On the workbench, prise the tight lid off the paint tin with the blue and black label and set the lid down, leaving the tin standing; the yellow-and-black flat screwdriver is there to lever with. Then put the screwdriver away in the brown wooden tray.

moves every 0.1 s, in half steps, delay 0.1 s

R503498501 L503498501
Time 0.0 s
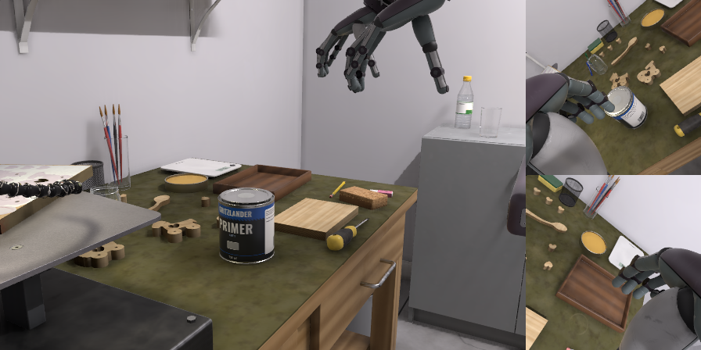C515 R553511546500600500413500550114t515476637i521609641m504609641r487610636l472611618e663440507 L558511450500600500587500450114t515524637i521391641m504391641r487390636l472389618e667433441

Le502502489
Le505506471
Le507510453
Le508514444
Le507516440
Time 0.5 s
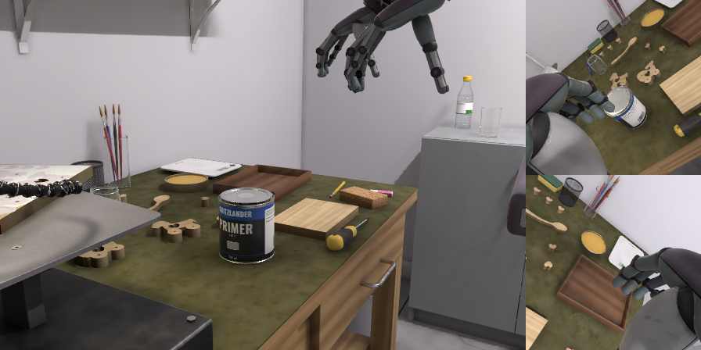C515 R553511546500600500413500550114t515476637i521609641m504609641r487610636l472611618e663440507 L558511450500600500587500450114t515524637i521391641m504391641r487390636l472389618e667434436

Le507518440
Le505518441
Le503520442
Le502520440
Le501522441
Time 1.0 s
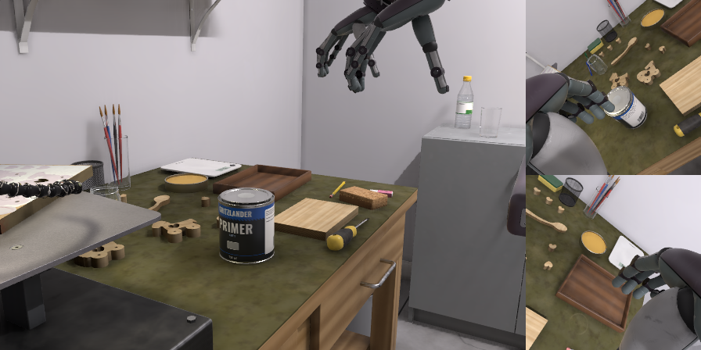C515 R553511546500600500413500550114t515476637i521609641m504609641r487610636l472611618e663440507 L558511450500600500587500450114t515524637i521391641m504391641r487390636l472389618e668437424

Le499524441
Le497526442
Le496528440
Re503496509 Le495526449
Re508486529
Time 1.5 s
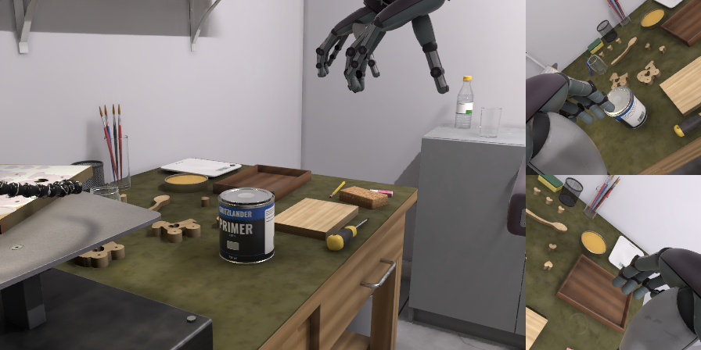C515 R553511546500600500413500550114t515476637i521609641m504609641r487610636l472611618e663440508 L558511450500600500587500450114t515524637i521391641m504391641r487390636l472389618e667443412

Re513478549
Re515474561
Re515476567
Re513478569
Re512482572
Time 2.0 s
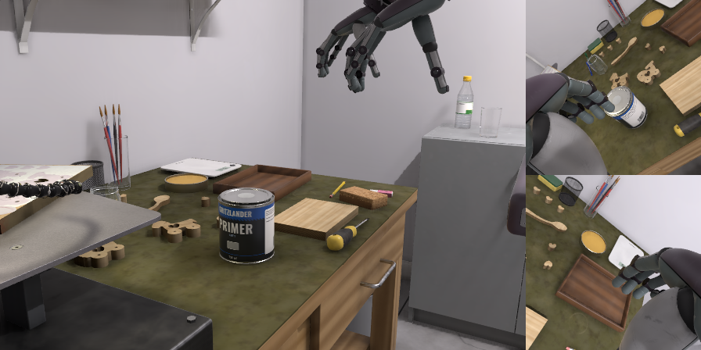C515 R553511546500600500413500550114t515476637i521609641m504609641r487610636l472611618e666435519 L558511450500600500587500450114t515524637i521391641m504391641r487390636l472389618e667443410

Re510484573
Re508488573
R502504495t500508502i500491500m500491500r500491500l501494503e504492560 L498502501502500499500
R499520479501500502500t500511502i500488500m500488500r500488500l501490503e498498526 L487510498510498499500
R498544456501500504500t500512502i500488500m500488500r500488500l500490502 L471520495520494495500
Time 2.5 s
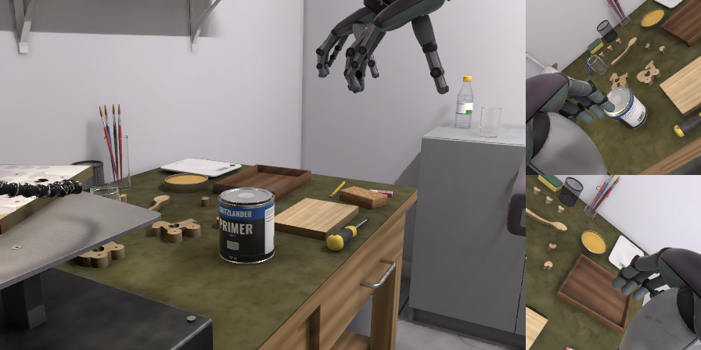C515 R553512545500600500413500550104t515483639i521601641m504602641r487602636l473605621e667433531 L557512450501600501587500450114t515524637i521391641m504391641r487390636l472389618e666444410

R493570431t500513500i500488500m500488500r500488500l500489500 L454534490529492492500
R491590412501500504500t500512500i500488500m500488500r500488500l500490499 L440544487537490489500
R489600402502500506500t500511500i500488500m500488500r500488500l500489499 L433552485541488490500
R488606398502502506500t500511500i500488500m500488500r500488500l500489500 L429556484545486489500
R490606398502502506500t500512500i500488500m500488500r500488500l500488500 L431556484545486489500
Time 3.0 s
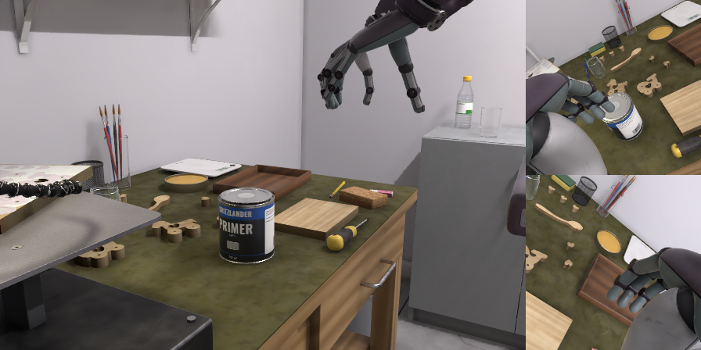C515 R550529529497600502413497550067t515501640i521583641m504583641r488584636l473587620e662438516 L546520449507596526590505457114t515524637i521391641m504391640r487390636l472389618e651443406

R490608398502502506500t500510500i500488500m500488500r500488500l500488500 L431556484545486489500e399528459
R491606400502500506500t500507500i500495500m500495500r500495500l500490500 L431554484545486489500e404542449
R489604400502500506500t500505500i500495500m500495500r500495500l500495500 L431556484545486489500e409560434
R489604400502500506500t500495500i500498500m500499500l500498500 L432558486545486489500
R488606398502500506500t500506499i500492498m500495499l500499500 L432560486545486489500
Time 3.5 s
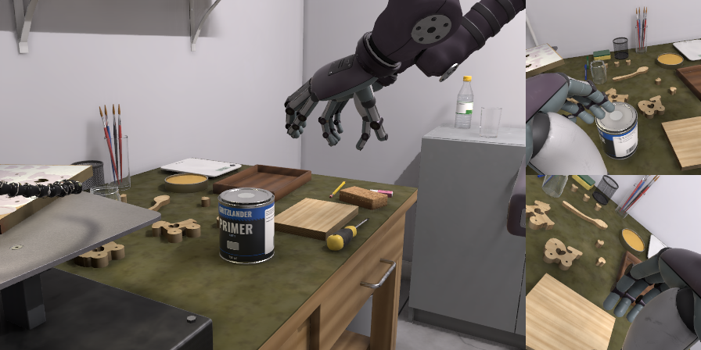C515 R547550508494600504414493551044t515512640i521571641m504571641r488571636l473574621e655451493 L532531448511583555594509467114t515524637i521391641m504391640r487390636l472389618e632452396

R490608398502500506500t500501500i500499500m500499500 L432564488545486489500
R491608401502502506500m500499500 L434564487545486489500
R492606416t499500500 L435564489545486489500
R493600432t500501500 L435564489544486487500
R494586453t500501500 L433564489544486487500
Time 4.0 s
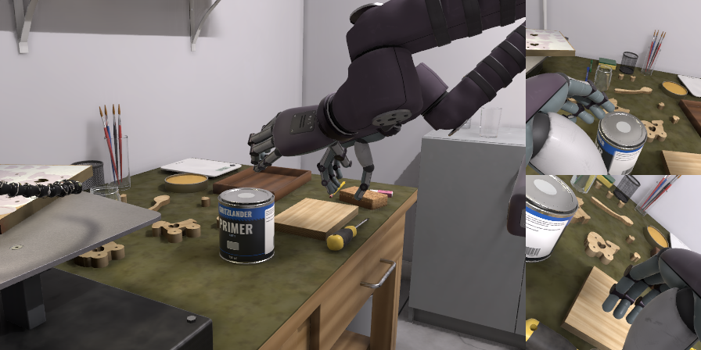C515 R545572490491599505415490551041t515514640i521569641m504570640r488571636l473573621e652470476 L518542446512560579597509479114t515524637i521391641m504391640r487390636l472389618e618475380

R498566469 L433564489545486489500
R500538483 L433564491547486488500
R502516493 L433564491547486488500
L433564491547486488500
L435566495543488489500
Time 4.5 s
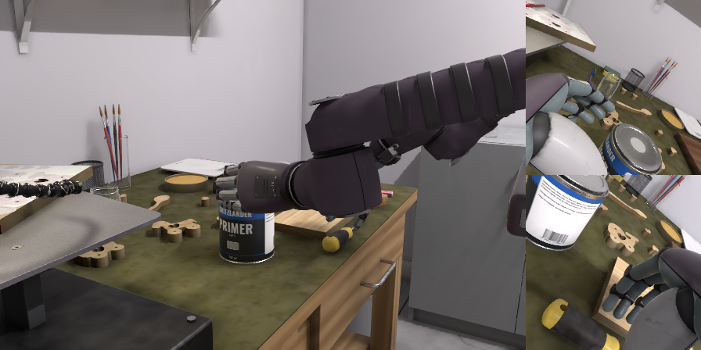C515 R544580486491599505415490551040t515514640i521569641m504570640r488571636l473573621e651477471 L504553445508531595599505490114t515524637i521391641m504391640r487390636l472389618e607503374

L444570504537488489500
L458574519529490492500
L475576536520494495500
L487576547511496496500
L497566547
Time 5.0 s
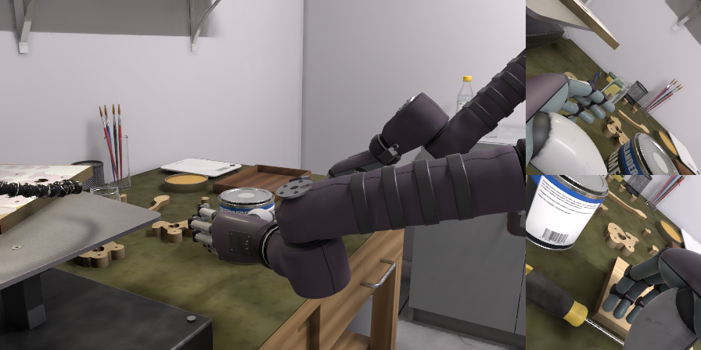C515 R544580486491599505415490551040t515514640i521569641m504570640r488571636l473573621e651477471 L495567449504512599600501496114t515524637i521391641m504391640r487390636l472389618e600525377

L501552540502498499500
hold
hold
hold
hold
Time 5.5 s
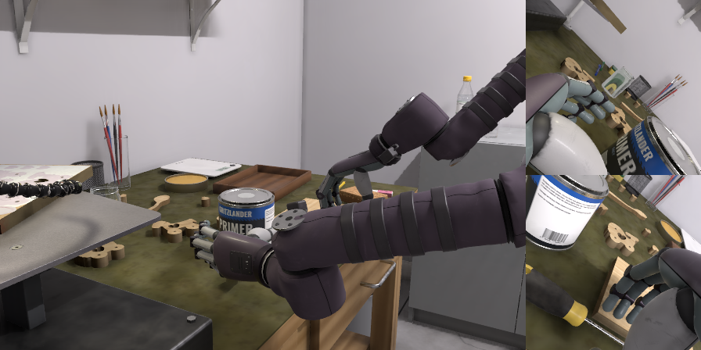C515 R544580486491599505415490551040t515514640i521569641m504570640r488571636l473573621e651477471 L495574454503511599600500497114t515524637i521391641m504391640r487390636l472389618e599531379

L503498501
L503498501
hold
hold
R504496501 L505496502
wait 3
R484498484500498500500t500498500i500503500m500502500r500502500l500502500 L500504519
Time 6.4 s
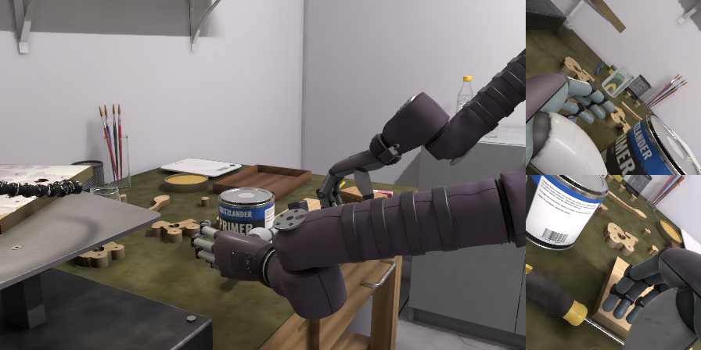C515 R544580486491599505415490551040t515514640i521569641m504570640r488571636l473573621e651477471 L495574455503511599600500497114t515524637i521391641m504391640r487390636l472389618e599531379

R467498467t500496500i500504500m500504500r500504500l500504500 L501512540e483512512
R446498447500496500500r500503500 L502516561e476510517
R436500438501496502500l500502500 L503514569e472504518
R442506442501496502500 L504510573e474504517
R457514456 L504506573
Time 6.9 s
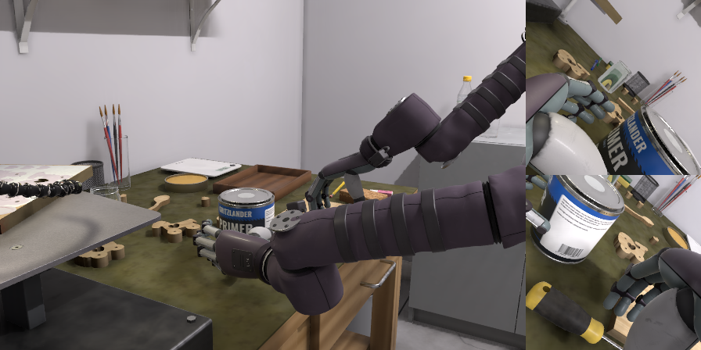C515 R536580478491599505414490550048t515510640i521573641m504574640r488574636l473577621e643481474 L495577463504511599600500496114t515524637i521391641m504391640r487390636l472389618e595532381

R476528474500498500500 L504506566
R489538487 L505504557
R499544496e483530500 L503502539
R502542499e484522503
R503530501e487514505
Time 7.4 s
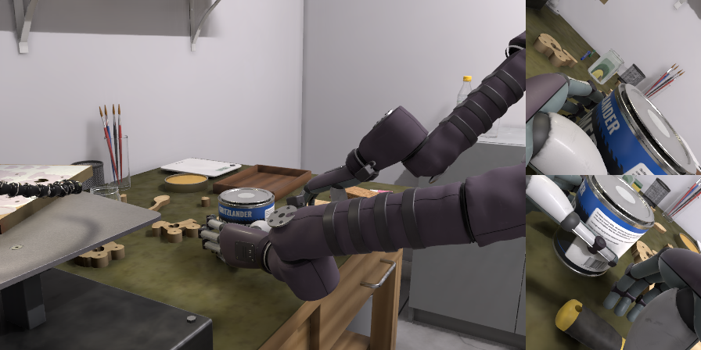C515 R531587473491599506413490548048t515510640i521573641m504574640r487574636l473577621e639488475 L495578475503511599600500496114t515526637i521391641m504391640r487390636l472389618e593534384

Re492508503
Lt500498501
hold
hold
Rt500506500i500495500m500495500r500495500l500495500 Li500505500m500505500r500505500l500504502
Lt500499500
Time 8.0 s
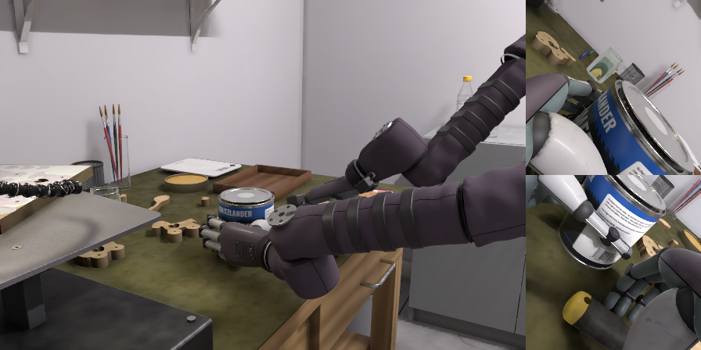C515 R531590473491599505413490549048t515510640i521573641m504574640r488574636l473577621e638488475 L495578475504511599600500496114t515525637i521391641m504391640r487390636l472389618e593534384

Ri500495500m500495500r500495500l500495500 Li500505500m500505500r500505500
Rt500504500i500495500m500495500r500495500l500495500 Li500505500m500505500r500505500l500507501
Rt500503500i500495500m500495500r500495500l500495500 Li500505500m500505500r500505500
Rt500504500i500495500m500495500r500495500l500495500 Li500505500m500505500r500505500
Rt500504500i500495500m500495500r500495500l500495500 Li500505500m500505500r500505500l500504500
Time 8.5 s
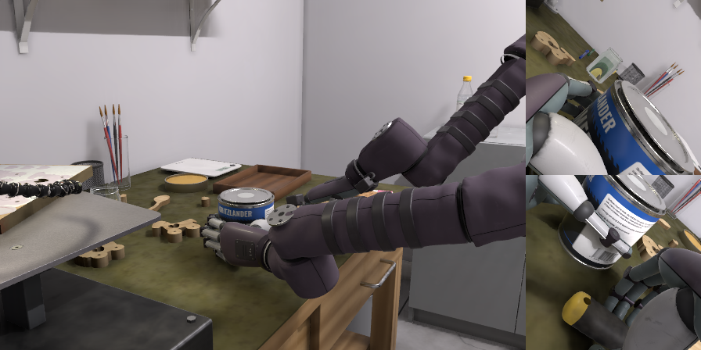C515 R531590473491599505413490549032t515518640i521565641m504565640r488565636l473568621e638488475 L495578475504511599600500496110t515524637i521400641m504399640r488399636l472399621e592534384

Rt500499500i500499500m500495500r500495500l500495500 Li500501500m500501500r500500501l500504500
Rt501513497i500493497m500497498r500496500l500495500 Lt500478506i500507501m500504500r500502500
Rt502528492i499486495m500494497 Lt500461507i500515501m500507500r500504500l500501500
R502494499t504540486i499481492m500492495r501495498 Lt501450504i499523499m500512499r500505500l500503501
R502474499t503537487m500491496r501494498 Lt501456503i499525499m500514499r500507500l500505501
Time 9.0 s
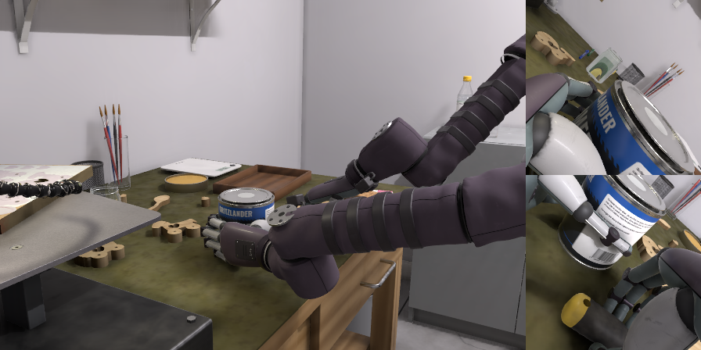C515 R531590473491599505413489548027t515521639i521562640m504563640r487561636l473561621e638488475 L496578475504511599600500496100t515516640i521401641m504400641r487399636l472401620e593534384

R503452501500498500500t503537488i498479492m501489496l500498500
R505432502500494500500t502536488i498478492
R510426503500486500500 Lt500460502
R515436506499472498500
R522452507497462497500
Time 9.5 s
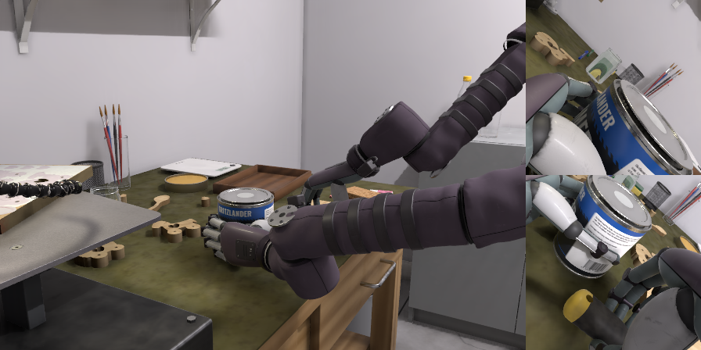C515 R532580473491599505411490545025t517522639i521563641m504562640r488560636l473559621e641479477 L496578475503511599600501496097t516513640i521401641m504400641r487399636l472401620e593534384

R524464509497454497500 Lt499461502l501506502
R524470509495452498500
R523472507495450498500
R524472509495450498500
R526472508494450496500
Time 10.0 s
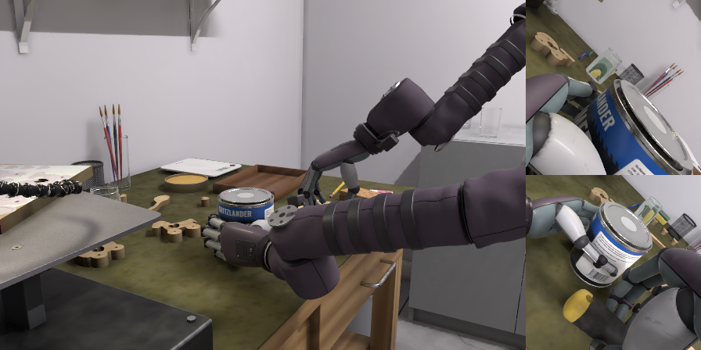C515 R536573474492600500401492515025t517522639i521563641m504562640r488560636l473559621e645469482 L495578475503511599600501497097t516513640i521401641m504400641r487399636l472401621e593534384

R526470508494450496500t500536487r500494498
R524470509494450496500 Lt498462503r501508501l501505501
R524470509495450498500e483452574
R524472509495450498500e479454581
R523472507495450498500e476458591
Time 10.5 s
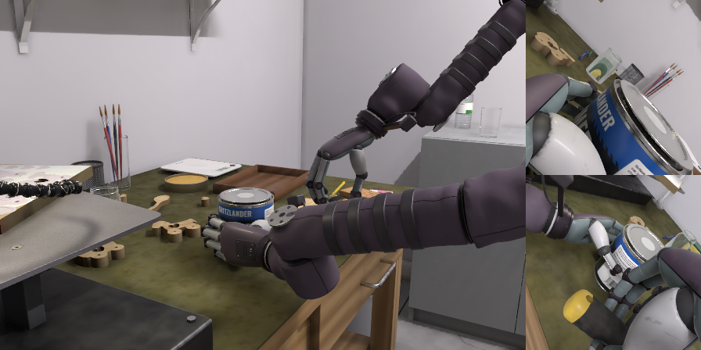C515 R540568475495600494402494480025t516522639i521562641m504562640r487560636l473559621e643459494 L495578475503511599600501497098t515514640i521402641m504401641r487399636l472401620e593534384

R525472506496450495500e470460603
R523470507494450496500e469468606
R524470509494450496500e473476598
R524472509495450498500
R524472509495450498500 Lt498462503l500506502
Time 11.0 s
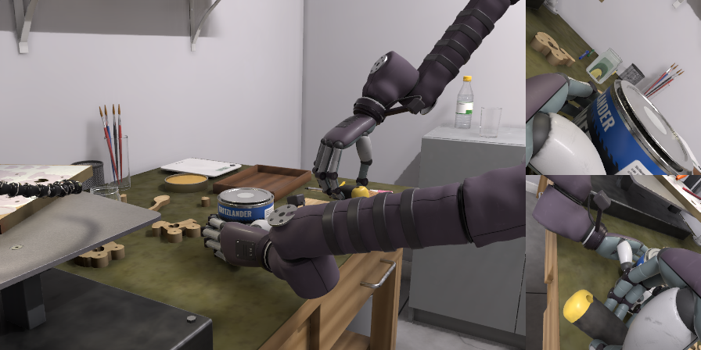C515 R545563476500600491415495448025t516522639i521562641m504562640r487560636l473559621e638453513 L495578475503511599600501497098t515514640i521402641m504401641r487399636l472401620e593534384

R524472509494450496500
R524472509494450496500t499536487m500489495r501493497
R524474509496450495500
R522474509496450495500
R522472509496450495500
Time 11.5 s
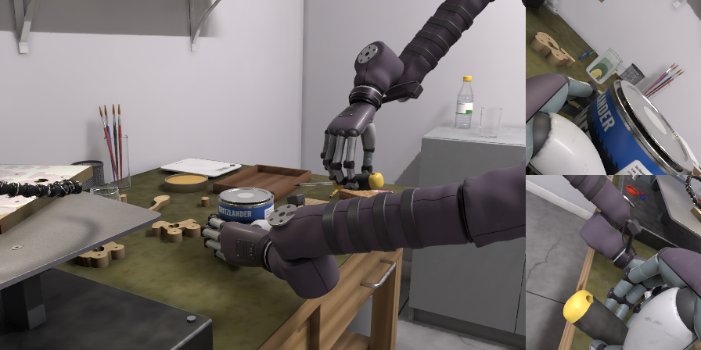C515 R549558477506599489438495422025t516522639i521562641m504562640r487559636l473559621e636453520 L495578475503511599600501497098t515514640i521402641m504401641r487399636l472401621e593534384

R522472507494450496500
R522472507494450496500
R523472507494450496500 Lt498463503l501505501
R523472507497452497500
R523472507497452497500
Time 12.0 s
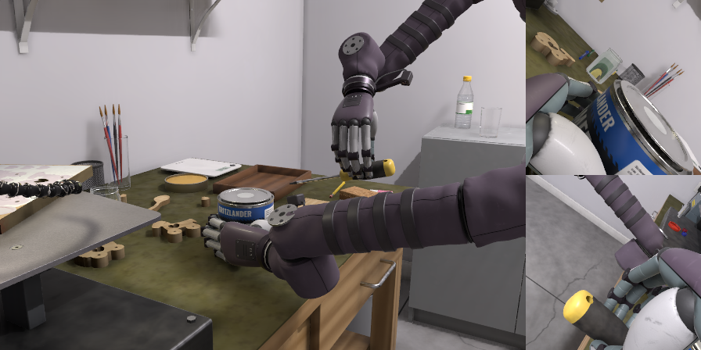C515 R554552478513599489468493405025t516522639i521562641m504562640r487559636l473559621e632455524 L495578475503511599600501497097t515514640i521402641m504401641r487399636l472401621e593534384

R521474505497452497500
R517476505494454496500
R508480504495458498500
R487492500497468497500 Lt497464503l500506502
R466504499
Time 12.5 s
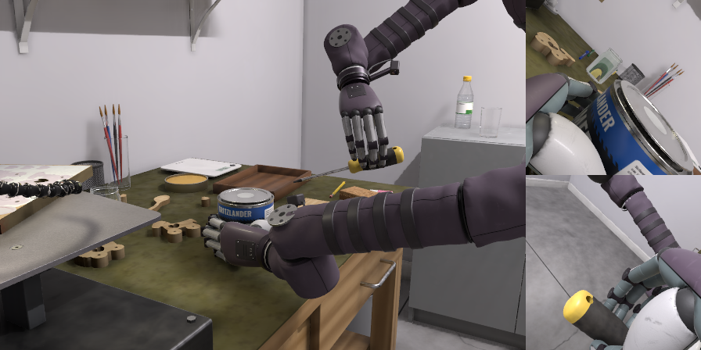C515 R557548479518598491499491400025t516522639i521562641m504562640r487559636l473559621e627460525 L495578475503511599600501497097t515514640i521402641m504401641r487399636l472401621e593534384

R452512496499490498500
R450514496
R465510497
hold
Rt499536487
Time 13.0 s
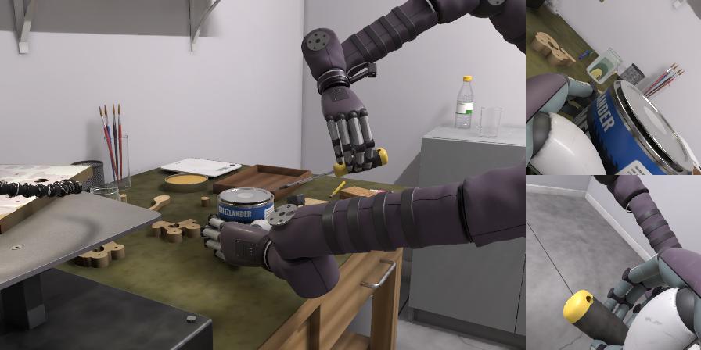C515 R549550479520598492506491401025t516522639i521562641m504562640r487559636l473559621e619471524 L495578475503511599600501497097t515514640i521402641m504401641r487400636l472401621e593534384

hold
hold
R502502499499498503500
R500508500498496505500
R500512500496494506500
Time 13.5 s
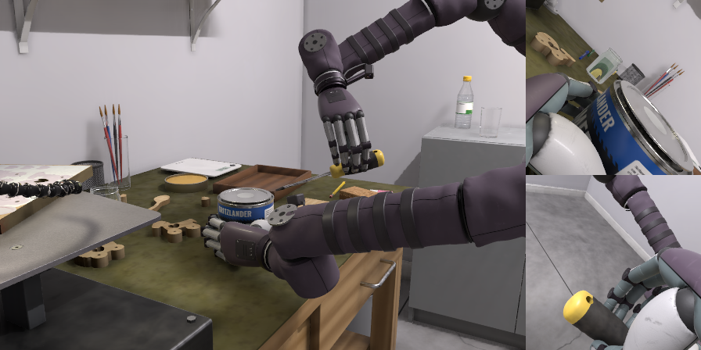C515 R548551478519598492506490401025t515522639i521562641m504562640r487560636l473559621e619471524 L495578475503511599600501497097t515514640i521402641m504401641r487400636l472401621e593534384

R501514502496492506500
hold
hold
hold
hold
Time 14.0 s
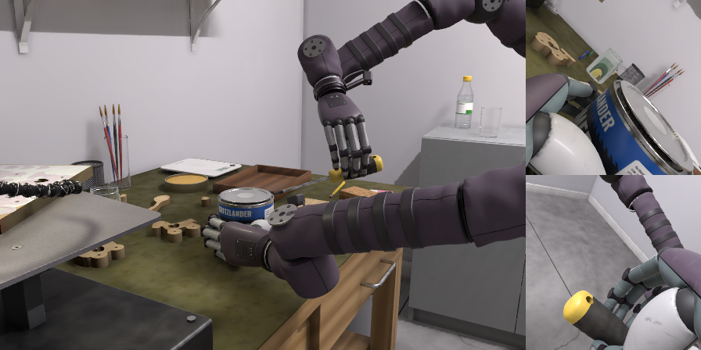C515 R548553479517598490510488401025t515522639i521562641m504562640r487560636l473559621e618472524 L495578475503511599600501497097t515514640i521402641m504401641r487400636l472401621e593534384

R502500499
R500500500500498500500
hold
R498500501
R498500501
R498500501t498536488
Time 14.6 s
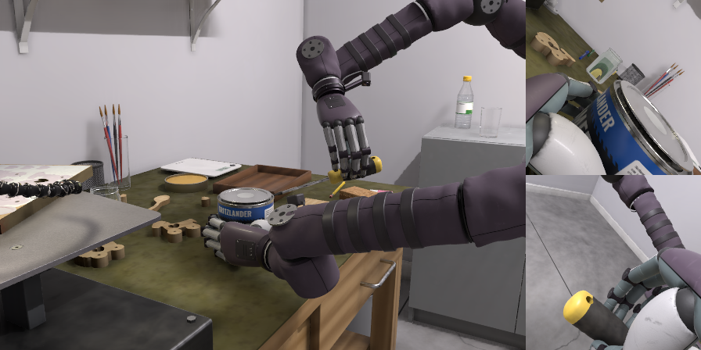C515 R547553478517598491511489401025t515522639i521562641m504562640r487560636l473559621e618473524 L495578475503511599600501497097t515514640i521402641m504401641r487400636l472401621e593534384

R500502500501500504500
R501508502501500508500
R503514501500500513500
R503518501497500516500 Lt498465503r500507501l502506502
R503520501498502518500
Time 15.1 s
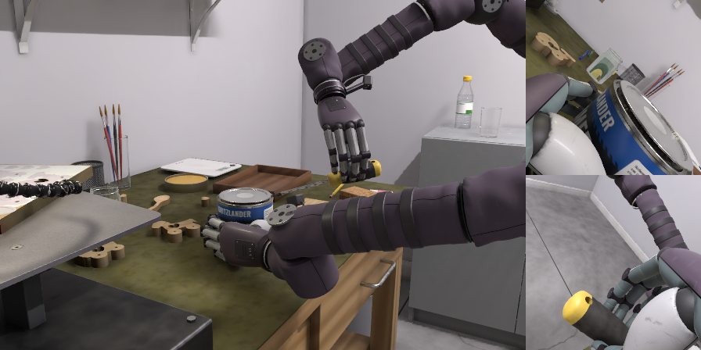C515 R547556478513599491512489401025t515522639i521562641m504562640r487560636l473559621e619472524 L495578475503511599600500497097t515514640i521402641m504401641r487399636l472401621e593534384

R503522501498502518500
R503522501498502520500
R501524502498500520500 Lt498465503r500506500l501505501
R500522500498500520500
R498520501498500520500
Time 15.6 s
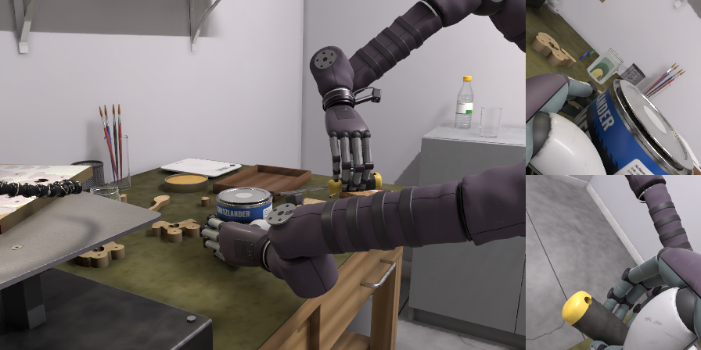C515 R547561478500599489513489401026t515521639i521562641m504562640r487560636l473559621e621467525 L495578475504511599600500496097t515514640i521402641m504401641r487399637l472401621e592534384

R500518500498500518500
R503516501499500515500
hold
hold
hold
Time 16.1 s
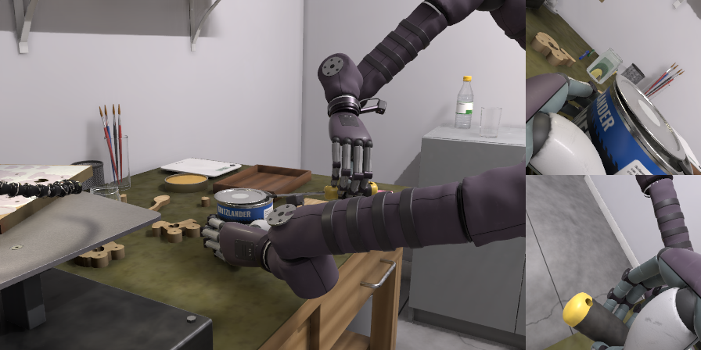C515 R546564478492599489514490401026t514521639i521561640m504562640r487560636l473559621e622465526 L495578475503511599600501496097t515514640i521402641m504401641r487399637l472401621e593534384

hold
R527494503 Lt498473503i499518500m501510500r500505500l500504501
R547490507t501537487m500489496r502492497 Lt499491502i500506500m500503500r500502500l500501500
R567476517498506501500 Lt500501500i500499500m500499500r500499500l500499500
R572462532498512501500 Lt500503500i500497500m500497500r500497500l501500501
R569448552500522500500 Lt500503500i500496500m500496500r500495500l500495501
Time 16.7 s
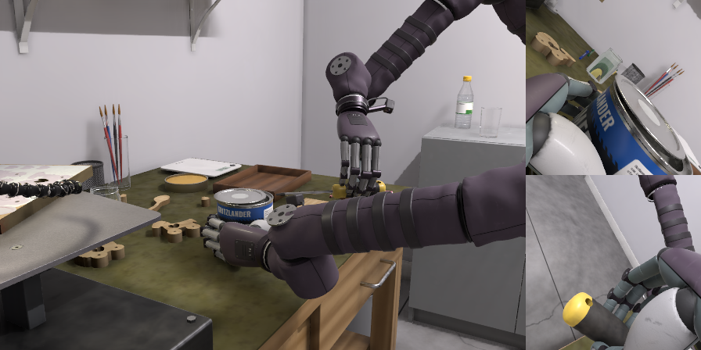C515 R553562480491599488512489401025t514521639i521561640m504562640r488560636l473559621e628458529 L495578475504511599600500496101t515516639i521400641m504399641r487398636l472399621e593534384

R557444571500532500500 Lt500508498i500491500m500491500r500493500l499488496
R525456584499540498500 Lt500509497i500491500l499491497
R492476594499546498500 L501496497t500508497i500495500m500496500
R462496598499548498500 L501492478t500502499
R446508601499550498500 L501486455t500499501
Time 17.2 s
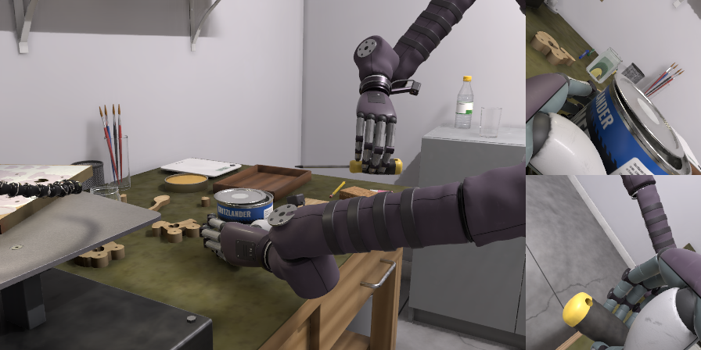C515 R559554495489599490488489401025t514521639i521561640m504562640r488560636l473559621e639447538 L495578475504511599600500496114t515527636i521390641m504390641r487390637l472389618e593534384

R440512601499550498500 L502480432
R439514599497552499500 L501476423499502503500
R437514600498552501500 L500470432494506506500
R438514602498552501500 L498466450488512513500
R438512602500550500500t502537488r501493497 L496460472481520517500
